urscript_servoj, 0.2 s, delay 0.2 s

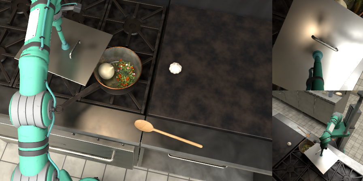R joints -58 46 2 42 -35 110 39, 433 592 145, 0 0 -100, -29 -96 0, 0. Torso joints 538. Camera 303 -109 1134, 25 34 -91, 84 -54 2
servoj([-1.0086, 0.8046, 0.0311, 0.7311, -0.6180, 1.9125, 0.6874])
rq_move(255)
set_torso([0.538])

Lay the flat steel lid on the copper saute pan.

servoj([-0.8706, 0.7094, 0.0683, 0.8177, -0.6022, 1.8699, 0.7590])
